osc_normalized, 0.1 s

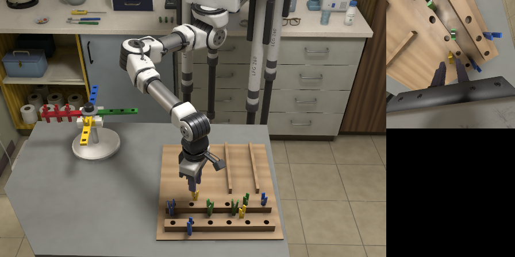R 774 202 103, -1 0 -100, 100 2 -1, 24. Base. Camera 1532 569 1030, -69 -34 -64, -44 90 0

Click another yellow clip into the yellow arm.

[-0.001, 0.003, -0.026, 0.000, 0.000, -0.008, 0.56, 0.000, 0.000, 0.000]
